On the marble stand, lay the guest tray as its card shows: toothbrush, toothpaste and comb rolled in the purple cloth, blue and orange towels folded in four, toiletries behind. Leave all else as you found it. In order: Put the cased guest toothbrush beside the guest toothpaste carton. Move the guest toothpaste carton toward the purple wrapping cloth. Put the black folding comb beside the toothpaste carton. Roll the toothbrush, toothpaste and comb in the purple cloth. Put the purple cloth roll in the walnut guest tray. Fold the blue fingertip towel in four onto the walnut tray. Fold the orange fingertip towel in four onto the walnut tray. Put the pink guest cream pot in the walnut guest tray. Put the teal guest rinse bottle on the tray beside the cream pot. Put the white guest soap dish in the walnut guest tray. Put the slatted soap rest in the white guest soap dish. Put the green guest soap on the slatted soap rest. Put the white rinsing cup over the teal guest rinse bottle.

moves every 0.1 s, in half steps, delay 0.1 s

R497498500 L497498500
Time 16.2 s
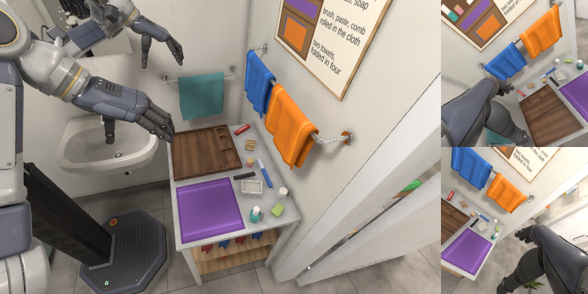C547 R458574329500600500597500523096t515488623i521606624m504606625r487607622l472604602e431572262 L452579418500600500403500477096t515512623i521394624m504394625r487393622l472396602e392565473

Le511510494
Le521528491
L497500500e527540489
Le518524491
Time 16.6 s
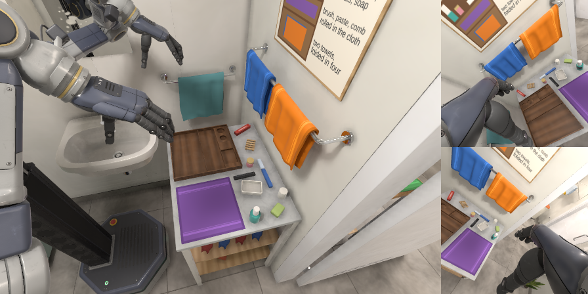C547 R458574329500600500597500523096t515488623i521606624m504606625r487607622l472604602e431572262 L452579418500600500403500478096t515512623i521394624m504394625r487393622l472396602e396570471

hold
hold
hold
B503499500
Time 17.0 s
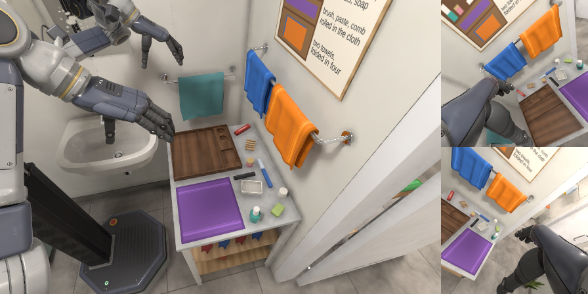C547 R458574329500600500597500523096t515488623i521606624m504606625r487607622l472604602e431572262 L452579418500600500403500477096t515512623i521394624m504394625r487393622l472396602e397571471

B513497500
B526494500
B535492499
B539491499
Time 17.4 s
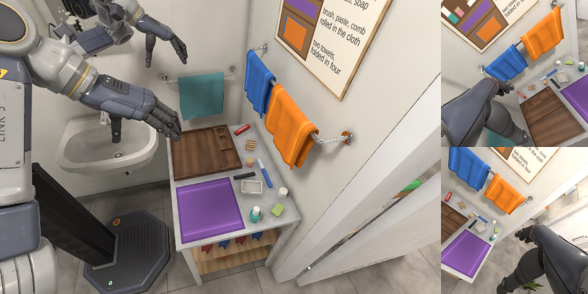C547 R466573329501600500597500523096t515488623i521606624m504606625r487607622l472604602e441572262 L460579418500600500403500478096t515512623i521394624m504394625r487393622l472396602e406571471

B537492499
B529494500
R482494499 B516496500
hold
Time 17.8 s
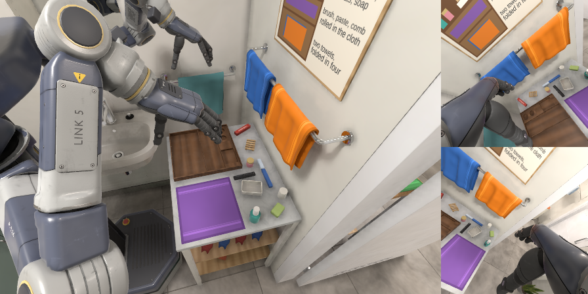C547 R483575329499600500597501522096t515488623i521606624m504606625r487607622l472604602e454572262 L477580418499600500403499478096t515512623i521394624m504394625r487393622l472396602e420570471

hold
hold
hold
hold
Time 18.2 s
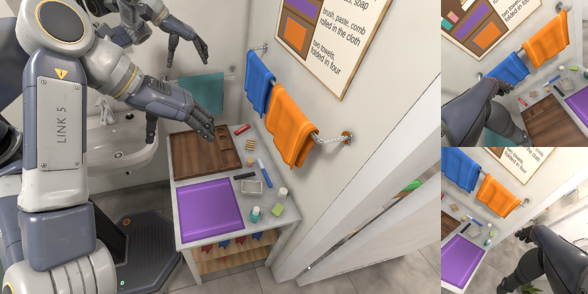C547 R478573328501600500597500522096t515488623i521606624m504606625r487607622l472604602e454572262 L473578418500600500403500478096t515512623i521394624m504394625r487393622l472396602e419571471

hold
hold
hold
hold
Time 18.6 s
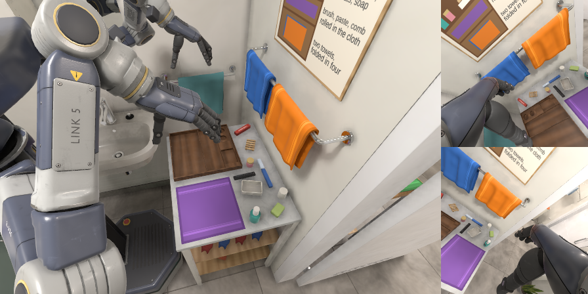C547 R481574329500600500597500522096t515488623i521606624m504606625r487607622l472604602e454572262 L475579418500600500403500478096t515512623i521394624m504394625r487393622l472396602e419571471

hold
R498502501 L500502500
R501512502e501512502 L503512500e502512499
R500524500e501526502 L500524500e502526499
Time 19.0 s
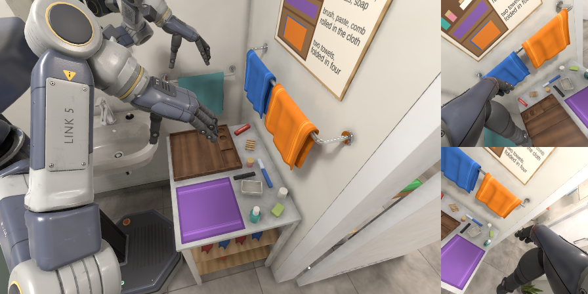C547 R480575329500600500597500522096t515488623i521606624m504606625r487607622l472604602e454573262 L474580418500600500403500478096t515512623i521394624m504394625r487393622l472396602e419572471

R497534500e501536502 L497534500e500536500
R497542500e500544500 L496542501e500544500
R497550500e500552500 L496552501e498552501
R497552500e500552500 L497554500e500552500
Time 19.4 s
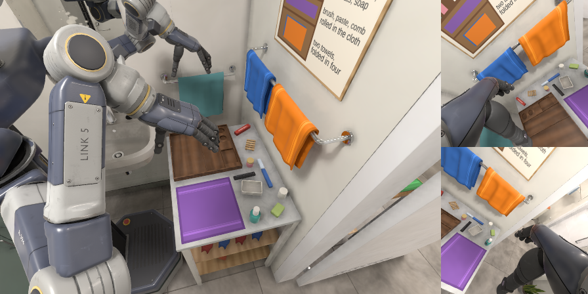C547 R480585328500600500597500522096t515488623i521606624m504606625r487607622l472604602e454582262 L474590418500600500403500478096t515512623i521394624m504394625r487393622l472396602e419581471

R497546500e500546500 L497546500e500546500
R497542500e501542502 L497540500e502542499
R496536501e501538502 L497536500e502538499
R496536501e501538502 L497538500e502540499
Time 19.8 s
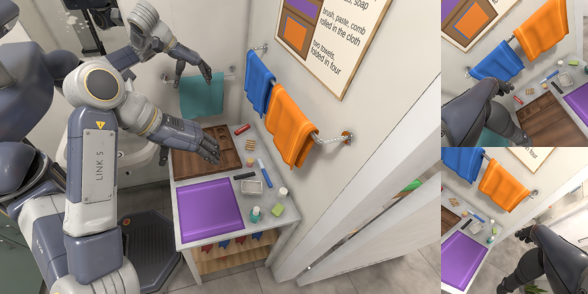C547 R480594329500600500597500522096t515488623i521606624m504606625r487607622l472604602e454592262 L474600418500600500403500478096t515512623i521394624m504394625r487393622l472396602e419591471

R497538500e500540500 L496540501e500542500
R497540500e500542500 L497540500e500542500
R497540500e501542502 L497538500e502540499
R497538500e501540502 L497536500e502538499
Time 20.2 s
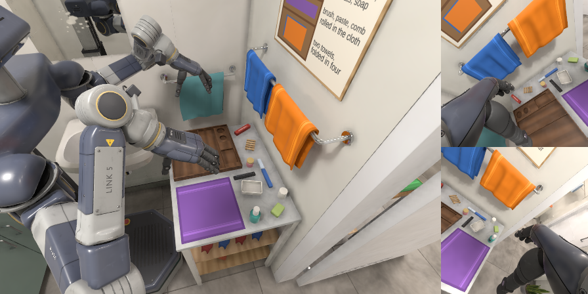C547 R480603328500600500597500522096t515488623i521606624m504606625r487607622l472604602e454601262 L474609418500600500403500478096t515512623i521394624m504394625r487393622l472396602e419599471

R497536500e501538502 L497534500e502538499
R497534500e501538502 L497536500e502538499
R497534500e501536502 L498536501e500538500
R497534500e500536500 L498536501e500536500
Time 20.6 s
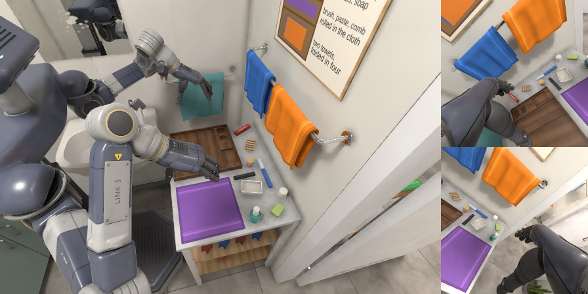C547 R480611328500600500597500522096t515488623i521606624m504606625r487607622l472604602e454609262 L474617418500600500403500478096t515512623i521394624m504394625r487393622l472396602e419608471

R497532500e501534502 L497530500e502534499
R497522500e503526503 L497522500e502526496
R498510501e501512504 Le500514497
hold
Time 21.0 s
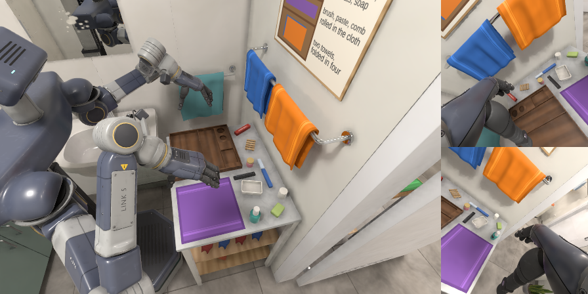C547 R480617328500600500597500522096t515488623i521606624m504606625r487607622l472604602e454614262 L474622418500600500403500478096t515512623i521394624m504394625r487393622l472396602e419613471

hold
hold
hold
R505510509t500502501i500498501m500498500r500498500l500498501e495494494 L503510507503504500500t500498501i500502501m500502500r500503500l500502501e488498510
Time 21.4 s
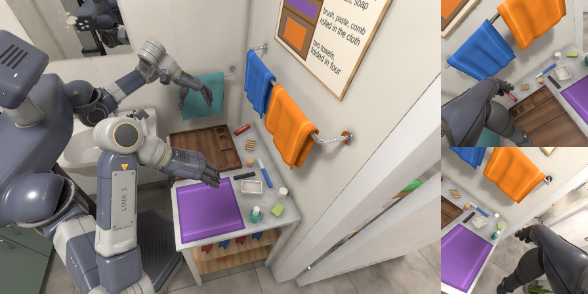C547 R480616329500600500597500522096t515488623i521606624m504606625r487607622l472604602e454614262 L474621418500600500403500478096t515512623i521394624m504394625r487393622l472396602e419613471

R512520518t500510501i500490501m500489500r500489500l500492504e491490492 L509522518503508500500t500490501i500510501m500511500r500511500l500508504e474496521
R523530528500500497500t500511501i500489501m500488500r500488500l500492504e496494495 L517534527506514501500t500489501i500511501m500512500r500512500l500508504e460492527
R530538537502500496500t500514500i500488500m500488500r500488500e503498503 L523542535506518501500t500487500i500512500m500512500r500512500e463506525
R538546544502500496500t500512500i500489500m500488500r500488500l501495503e508500509 L528548541507520499500t500488500i500511500m500512500r500512500l501505503e472532523
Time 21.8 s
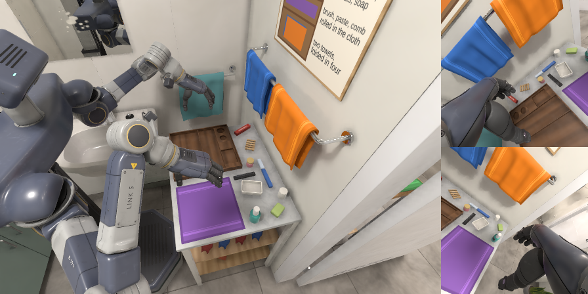C547 R485623334501600500597499523079t515500624i521594625m504594625r488594622l472596606e453612261 L478628423499600504401500487079t515500624i521406625m504406625r488406622l472404606e412612476

R543552547502500496500t500513500i500488500m500488500r500488500l501488503e518510519 L532554546507522499500t500487500i500512500m500512500r500512500l501512503e478546518
R545554549502500496500t500514500i500488500m500488500r500488500l500486503e524518527 L532556546509524498500t500487500i500512500m500512500r500512500l500509503
R545554549501500494500t500512500i500489500m500488500r500488500l500488501e517512515 L532554543509524498500t500494500i500504500m500505500r500505500l500512501e486556508
R545554546t500504500i500499500m500499500r500495500e526524533 L532552543509524498500t500497500i500505500m500505500r500505500e493556503
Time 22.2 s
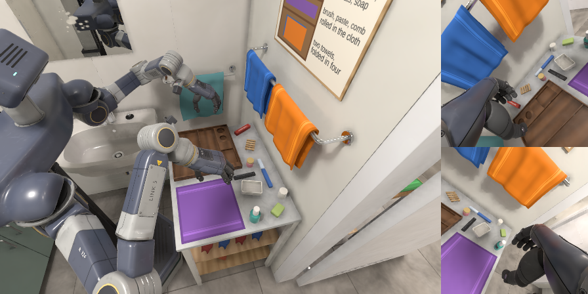C547 R495635345504600501597496523048t515516624i521579626m504579625r488579622l473581610e457614266 L486640433501599510400500505052t515486624i521420625m504419625r488419622l473417611e408623479

R545552546502500496500t501513498i500494499m500497499r500496500l500496499 L531552542509524498500t500501500i500501500m500501500e491544502
R546552548502500496500t500498500i500499500m500499500r500498500 L533552540509524498500t500493499i500506499m500503499
R546554545501500494500t500509498i500492499m500494499e527540543 L533552540507524499500t500498500i500501500m500502500
R548552546t499496501i500499501m500498501 L531550539506522498500t500492500i500505500m500503500
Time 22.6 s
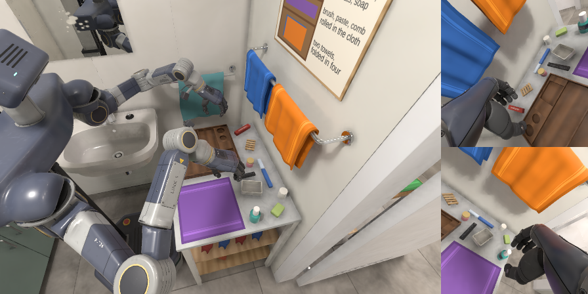C547 R506646355506600501597494523040t515521624i521575625m504576625r488575622l473577609e463621275 L494652443503599516403500523045t515482624i521424625m504422625r488422622l473420609e406632479

R546552545502500496500t500507500i500497500m500499500 L533550538507522497500t500501500i500499500m500501500
R548552544t500496501i500502500 L533548538507524497500i500499500
R550552542502500496500m500499500 L533548535507524497500m500499500
R550552542502500496500 L533548535506524495500
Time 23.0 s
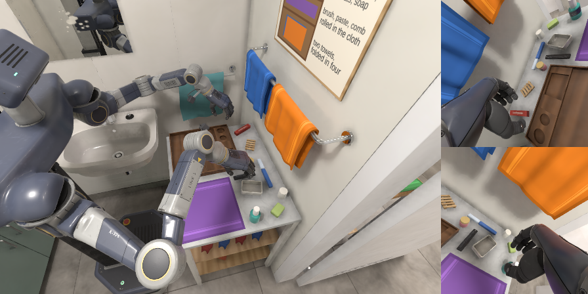C547 R517658365508600502597492523038t515522624i521574625m504575625r488575622l473577609e467628284 L502663451508598520408500540045t515483624i521423625m504423625r488422622l473420609e406638478

R550552542502500496500e512522544 L533548535505524496500
R550552542502500496500e512516547 L532546533505522496500
R552550543502500496500 L532544533506522495500
R553550540502502496500 L534544532506524495500
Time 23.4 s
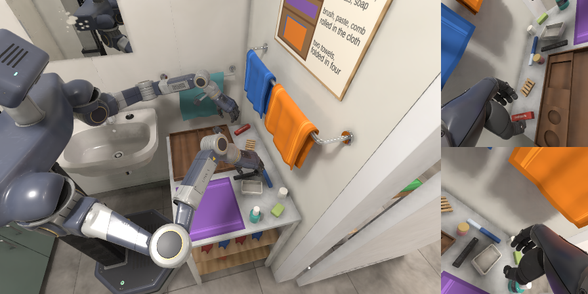C547 R529670375510599502597490523040t515520624i521574625m504574625r488575622l473577609e469632294 L510674459514597522417500555046t515483624i521423625m504423625r488422622l473420609e408643475

R553550540502502496500 L534544532506524495500
R553550540502500496500 L535544531506524495500
R553550540502500496500 L532542530506522495500
R549546535e500510564 L530538527505522496500
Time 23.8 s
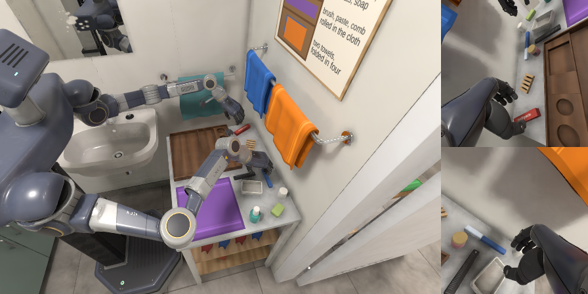C547 R541681384512599503597488523040t515520624i521574625m504574625r488575622l473577609e470637307 L518684467521595522428500569046t515483624i521423625m504423625r488422622l473420609e414646471

R544538532502500496500 L527532524503520495500
R534528524 L521524516503514495500
R523522515 L513518510503510497500
R512510506 L505506503
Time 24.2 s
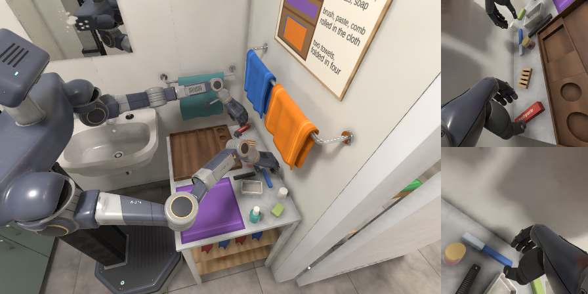C547 R549688390513599503596487523040t515520624i521574625m504574625r488575622l473577609e470638318 L523690471526594521436500577046t515483624i521423625m504423625r488422622l473420609e421645466

L499498498502502499500
L497496497
hold
hold
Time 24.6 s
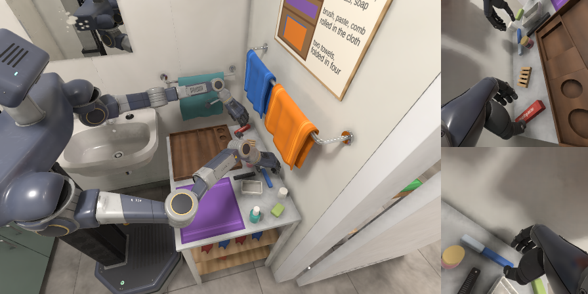C547 R549689391513599503596486523040t515520624i521574625m504574625r488575622l473577609e470638318 L524690471526594522437500578046t515483624i521423625m504423625r488422622l473420609e421645465

hold
R497498497
R496496495 L496496495
hold
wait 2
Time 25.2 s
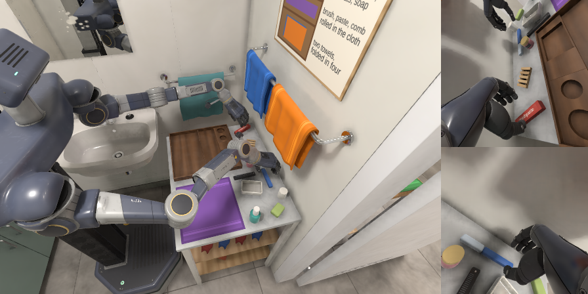C547 R549688390513599503596486523040t515520624i521574625m504574625r488575622l473577609e470638318 L524690471526594522437500578046t515483624i521423625m504423625r488422622l473420609e421645466

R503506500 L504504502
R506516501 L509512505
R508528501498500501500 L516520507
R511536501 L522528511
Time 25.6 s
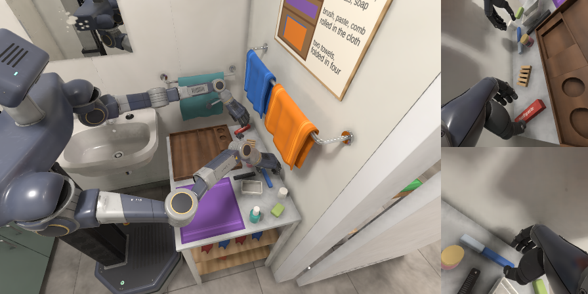C547 R551692391513599503596487523040t515520624i521574625m504574625r488575622l473577609e469639321 L526693473526594521437500578046t515483624i521423625m504423625r488422622l473420609e425644463

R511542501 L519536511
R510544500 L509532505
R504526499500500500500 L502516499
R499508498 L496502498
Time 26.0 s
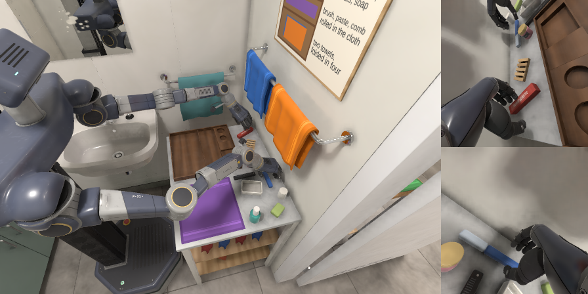C547 R554701391512599502597488523040t515520624i521574625m504574625r488575622l473577609e467642326 L530700475526594521437500578046t515483624i521423625m504423625r488422622l473420609e433640454

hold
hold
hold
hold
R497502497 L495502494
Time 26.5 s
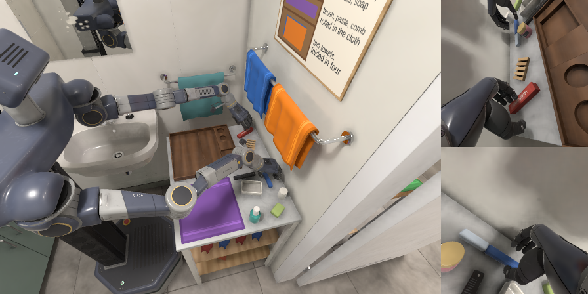C547 R554701391512599502597487523040t515520624i521574625m504574625r488575622l473577609e467642327 L530700475526594522437500578046t515483624i521423625m504423625r488422622l473420609e433640454

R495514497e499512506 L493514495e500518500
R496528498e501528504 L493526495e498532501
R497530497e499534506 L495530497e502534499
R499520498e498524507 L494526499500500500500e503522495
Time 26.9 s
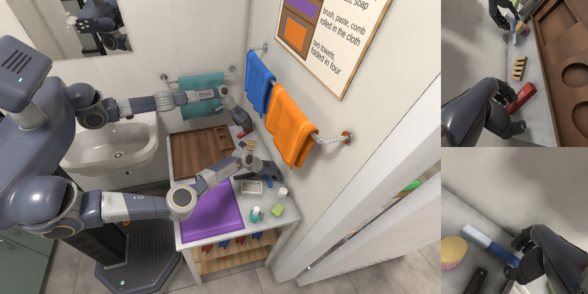C547 R553706391512599502597487523040t515520624i521574625m504574625r488575622l473577609e467647327 L530703474528594521437501578044t515483624i520425624m504423625r488422622l473420609e432645455

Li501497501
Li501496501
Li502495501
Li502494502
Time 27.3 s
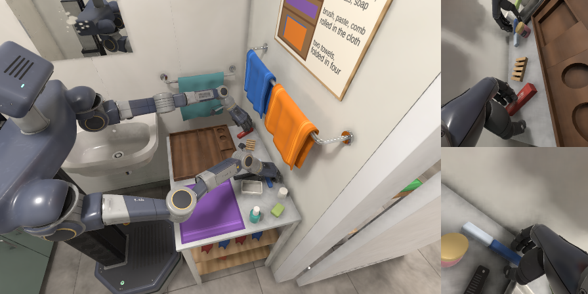C547 R553707391512599503597487523040t515520624i521574625m504574625r488575622l473577609e467648327 L530703474529594520437503578044t515483624i520426624m504423625r488422622l473420609e433646455

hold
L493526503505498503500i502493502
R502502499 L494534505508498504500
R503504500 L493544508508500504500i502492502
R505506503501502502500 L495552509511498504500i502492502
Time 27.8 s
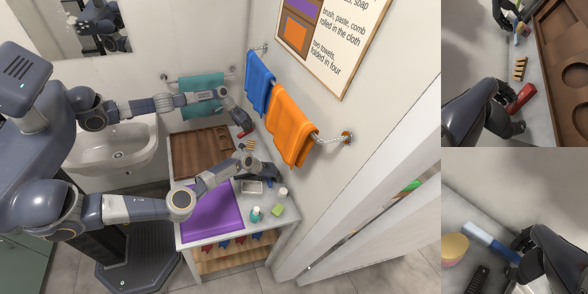C547 R553707391513599503597487523040t515520624i521574625m504574625r488575622l473577609e467648328 L530703474530593521437503578044t515483624i521426625m504423625r488422622l473420609e432646455

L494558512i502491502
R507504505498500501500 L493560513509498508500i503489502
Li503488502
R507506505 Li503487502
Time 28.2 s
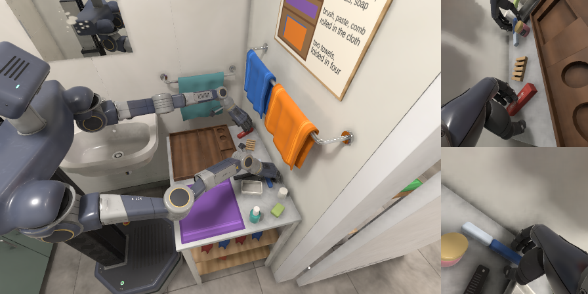C547 R553707391512599503597487522040t515520624i521574625m504574625r488575622l473577609e466648330 L530703474532592522438503578044t515483624i521427624m504423625r488422622l473420609e433646455

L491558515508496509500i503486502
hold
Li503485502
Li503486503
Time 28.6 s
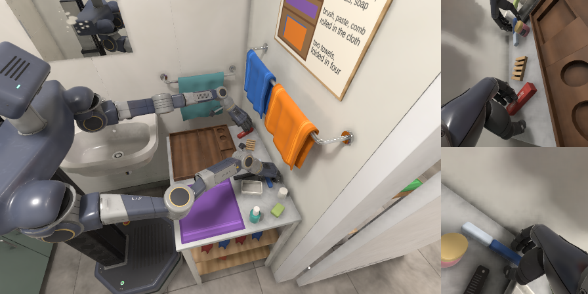C547 R553707391512599503597488522040t515520624i521574625m504574625r488575622l473577609e466648330 L530703474532592522438503578045t515483624i521425624m504423625r488422622l473420609e432647455

R505506503t500502500i500498500m500497500r500497500l500498500 Lt500498500i502492503m500502500r500503500l500502500
Rt500505500i500496500m500495500r500495500l500496500 Lt500495500i501501502m500505500r500505500l500504500
Rm500495500r500495500l500496500 Li500503500r500505500l500504500
Rt500504500i500496500m500495500r500495500l500495500 Li501504500m500505500r500505500l500504500
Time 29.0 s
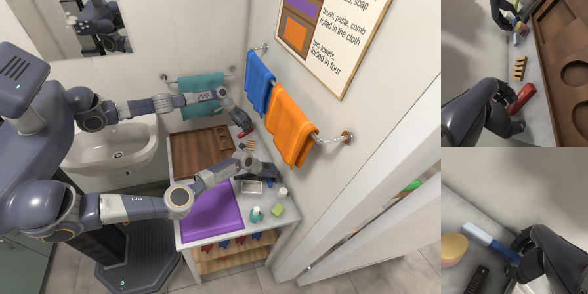C547 R553707391512599503597488522032t515523624i521571625m504570625r488570622l472574609e467648330 L530703473532592522438503578038t515480624i520428624m504427625r488426622l473424609e432647455

Rt500504500i500496500m500495500r500495500l500495500 Lt500497500i501502501m500505500r500505500l500505500
Rt500504500i500496500m500495500r500495500l500495500 Lt500497500i501499502m500505500r500505500
Rt500504500i500496500m500495500r500495500l500495500 Li501499503m500505500r500505500l500505500
Rt500504500i500496500m500495500r500495500l500495500 Lt500497500m500505500r500505500l500505500
